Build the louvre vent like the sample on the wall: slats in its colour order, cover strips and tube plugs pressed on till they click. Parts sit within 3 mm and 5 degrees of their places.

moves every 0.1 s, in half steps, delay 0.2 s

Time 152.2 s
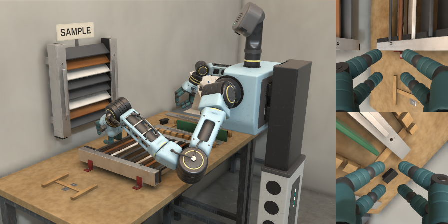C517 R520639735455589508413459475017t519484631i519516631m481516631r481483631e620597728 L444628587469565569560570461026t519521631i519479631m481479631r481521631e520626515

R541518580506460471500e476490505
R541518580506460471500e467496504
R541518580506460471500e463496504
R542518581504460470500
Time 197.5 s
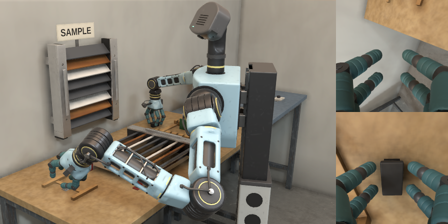C517 R484669747500600500430500571037t519474631i519527631m481527631r481473631e543594702 L425628500444565551571570488026t519521631i519479631m481479631r481521631e524626464

Rr500505500
Rt500504500i500496500m500495500r500505500
Rt499500500i500500501m500499500r500501500
Rt500509497i500485495m500484494r500515495
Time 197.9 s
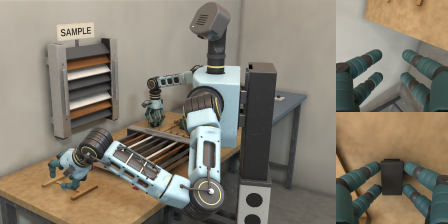C517 R484669747500600500430500571028t519478631i519522631m481522632r481478631e543594702 L425628500444565551571570488026t519521631i519479631m481479631r481521631e524626464

Rt500519492i500471487m500470486r500529487
Rt500526488i500462479m500461478r500538479
Rt500524489i500464480m500463479r500537479
hold
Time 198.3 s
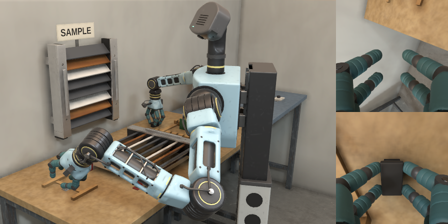C517 R484669747500600500430500571024t518480630i519520631m481520631r481480631e543594702 L425628500444565551571570488026t519521631i519479631m481479631r481521631e524626464

hold
R501480498
R501456498
R501426498
R501406498
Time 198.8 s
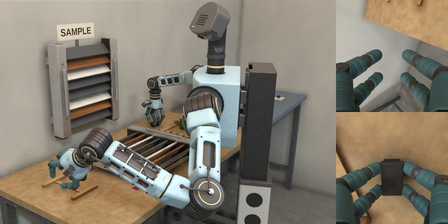C517 R484667747500600500430500571023t518481630i519520631m481520631r481480631e544593703 L425628500444565551571570488026t519521631i519479631m481479631r481521631e524626464

R503394499
R503390499
R503404499
R503422499
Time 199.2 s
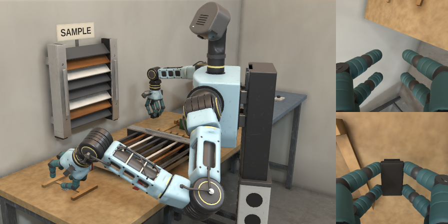C517 R483651747500600501430499571023t518481630i519520631m481520631r481480631e546589703 L425628500444565551571570488026t519521631i519479631m481479631r481521631e524626464

R501450498
hold
hold
hold
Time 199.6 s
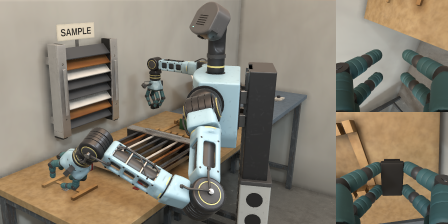C517 R484642747500600500430499571023t518481630i519520631m481520631r481480631e547587703 L425628500444565551571570488026t519521631i519479631m481479631r481521631e524626464

hold
hold
B494503494
B484507485
B473513474
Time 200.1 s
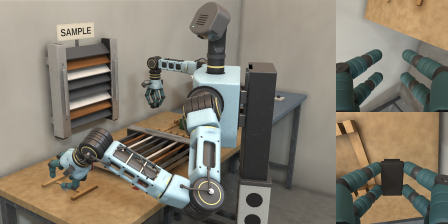C517 R485642747500600500430500572023t518481630i519520631m481520631r481480631e548587703 L425628500444565551571570487026t519521631i519479631m481479631r481521631e524626464

B463519464
B454524455
B447527449
B443529445
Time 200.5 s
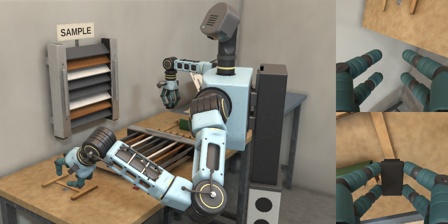C517 R516642743500600500438500578023t518481630i519520631m481520631r481480631e575587693 L432628503450565557569570480026t519521631i519479631m481479631r481521631e527626458

B442530443
B443530443
B445528445
B450526450
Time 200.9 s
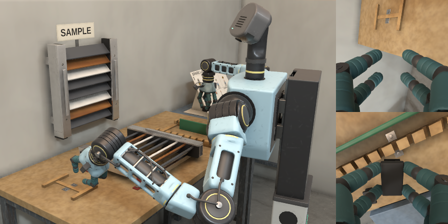C517 R566641730500600500452500587023t518481630i519520631m481520631r481480631e615587671 L443628507460565564565570469026t519521631i519479631m481479631r481521631e529626446

B457522458
B465517466
B475512476
B487507487
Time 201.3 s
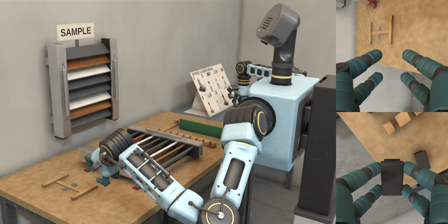C517 R602641713500600501463499593023t518481630i519520631m481520631r481480631e643588649 L452628508468565569560570462026t519521631i519479631m481479631r481521631e529626438

hold
Rt500523490i500464479
hold
hold
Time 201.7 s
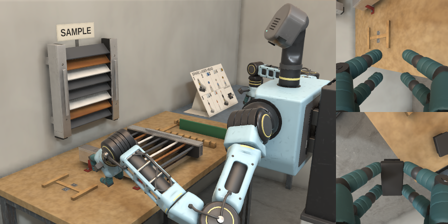C517 R608641710500600500465500594023t518481630i519520631m481520631r481480631e648588645 L453628509470565570559570460026t519521631i519479631m481479631r481521631e529626436

hold
hold
hold
hold
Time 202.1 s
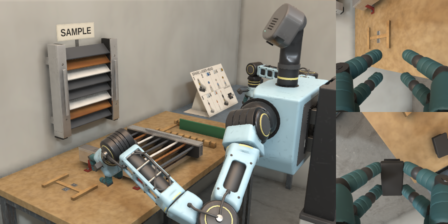C517 R608641710500600500465500594023t518481630i519520630m481520631r481480631e648587645 L453628509470565570559570460026t519521631i519479631m481479631r481521631e529626436

hold
hold
hold
R490504478503504511500
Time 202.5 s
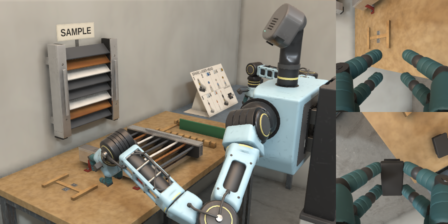C517 R608641710500600500465500594023t518481630i519520630m481520631r481480631e648587645 L453628509470565570559570460026t519521631i519479631m481479631r481521631e529626436

R477510456503510523500
R464516435505516535500
R458518419503520541500
R454520410503520546500
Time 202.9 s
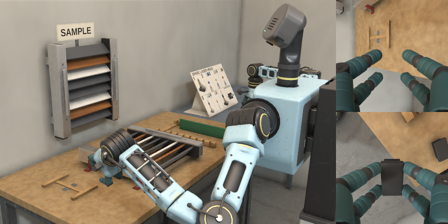C517 R605643706491600503469495595023t518481630i519520630m481520631r481480631e654584642 L453628509470565570559570460026t519521631i519479631m481479631r481521631e529626436

R451522406502522548500
R451522406503522550500
R451522406503522550500
R453522407504522549500
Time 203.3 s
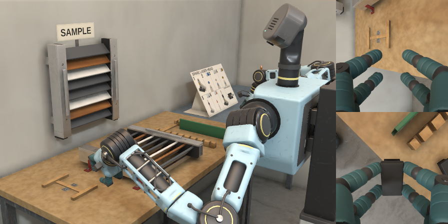C517 R596646693468595508482486597023t518481630i519520630m481520631r481480631e664575634 L453628509470565570559570460026t519521631i519479631m481479631r481521631e529626436

R452524409504522549500
R452524409504522549500
R450524408504522549500
R451522410504522549500
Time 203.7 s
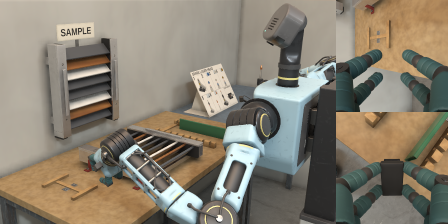C517 R588650679447583515498480598023t518481630i519520630m481520631r481480631e670569628 L453628509470565570559570460026t519521631i519479631m481479631r481521631e529626436

R451522410504520549500
R449520409504520549500e460468528
R449522407504520549500
R449524407505520547500
